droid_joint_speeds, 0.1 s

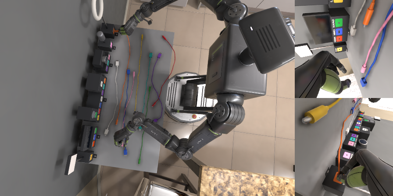R joints 59 51 -87 71 -4 16 3, 636 -264 52, 87 -1 -49, 1 100 0, 0, tips 17 36 126, 17 49 125, 6 43 68, -10 41 61, -22 40 55. L joints 23 40 -32 95 -17 -85 17, 501 462 66, -11 81 -58, -99 -16 -2, 8, tips 15 -30 124, 15 -63 125, 6 -44 74, -10 -40 66, -21 -39 59. Torso joints 446. Base. Camera 373 307 1131, 2 -14 -99, -99 -14 1

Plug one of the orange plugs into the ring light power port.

[0.00, 0.00, 0.00, 0.00, 0.00, 0.00, 0.00, 1.00, 0.000, 0.000, 0.000, 0.000, 0.000, 0.000, 0.000, 0.000, 0.000, 0.000, 0.000, 0.000, 0.000, 0.000, 0.000, 0.00, 0.00, 0.00, 0.00, 0.00, 0.00, 0.00, 0.92, 0.000, 0.000, 0.000, 0.000, 0.000, 0.000, 0.000, 0.000, 0.000, 0.000, 0.000, 0.000, 0.000, 0.000, 0.000, 0.000, 0.000, 0.000, 0.00]
